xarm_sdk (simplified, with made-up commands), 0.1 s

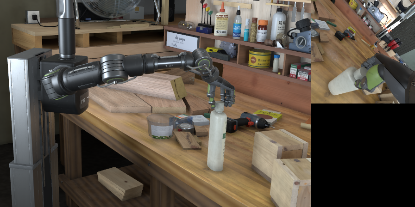R 661 -30 264, 4 2 -100, 69 72 4, 42, tips 16 21 113, 25 81 114, 7 78 114, -11 80 112, -28 77 99. Camera 701 -1643 731, -17 94 -29, 98 18 3
arm.set_servo_cartesian([661.1, -29.8, 264.4, 177.7, 0.8, 136.2])
arm.set_gripper_position(428)
arm.move_thumb(16.5, 21.2, 113.1)
arm.move_index(24.8, 80.9, 113.6)
arm.move_middle(6.8, 78.1, 114.4)
arm.move_ring(-11.3, 79.5, 111.7)
arm.move_little(-27.8, 76.8, 98.6)

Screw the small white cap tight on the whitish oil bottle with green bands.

arm.set_servo_cartesian([661.1, -29.9, 265.5, 177.7, 0.8, 136.1])
arm.set_gripper_position(361)
arm.move_thumb(16.4, 24.7, 113.1)
arm.move_index(24.8, 79.0, 113.6)
arm.move_middle(6.8, 73.1, 114.5)
arm.move_ring(-11.3, 74.5, 111.7)
arm.move_little(-27.8, 72.8, 99.6)
